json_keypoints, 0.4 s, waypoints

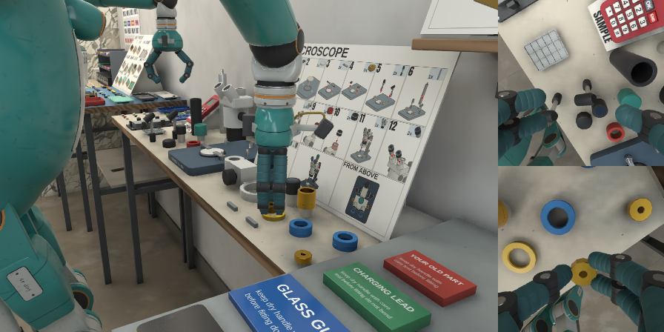R 343 -421 63, -1 -1 -100, -59 -80 1, 14, tips 0 -16 145, 12 14 147, -12 16 147. L 428 295 172, 0 0 -100, 86 -51 0, 57, tips 0 38 136, 12 -37 137, -12 -37 137. Base. Camera 34 -898 305, 46 83 -31, 87 -49 0
{"right": {"points": [344.6, -419.4, 182.7, 353.3, -406.7, 62.4, 332.9, -434.3, 62.9], "thumb": [0.0, -16.3, 145.1], "index": [11.5, 14.5, 146.5], "middle": [-11.5, 15.8, 146.5]}, "left": {"points": [428.2, 295.2, 291.8, 461.3, 275.8, 171.7, 394.4, 315.0, 171.9], "thumb": [0.0, 37.9, 135.7], "index": [11.5, -36.9, 136.8], "middle": [-11.5, -36.5, 136.7]}, "base": [0.0, 0.0, 0.000]}

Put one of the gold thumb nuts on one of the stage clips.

{"right": {"points": [357.9, -351.4, 198.0, 357.8, -341.7, 77.9, 354.3, -361.6, 78.0], "thumb": [0.0, -8.4, 142.3], "index": [11.5, 8.4, 144.4], "middle": [-11.5, 8.9, 144.6]}, "left": {"points": [428.1, 294.8, 292.0, 461.2, 275.4, 171.9, 394.2, 314.7, 172.1], "thumb": [0.0, 37.8, 135.2], "index": [11.5, -37.2, 136.9], "middle": [-11.5, -36.8, 136.7]}}
